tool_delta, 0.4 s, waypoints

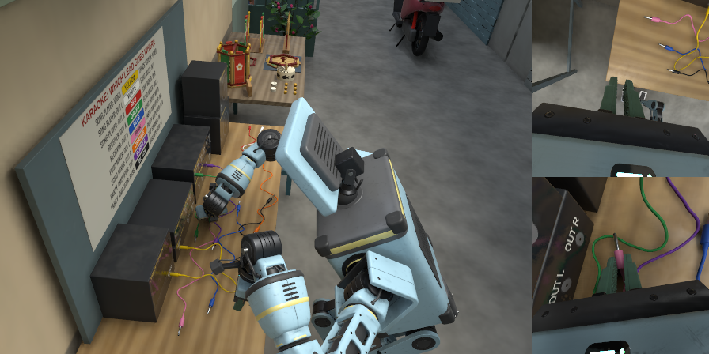R -182 1132 1232, -22 79 57, 94 0 35, 12. L -31 876 639, -23 97 2, 9 0 100, 12. Base. Camera 1934, 2 60 80, 100 -4 0

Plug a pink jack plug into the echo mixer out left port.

R552577454510500488488 L500500500 B500500500
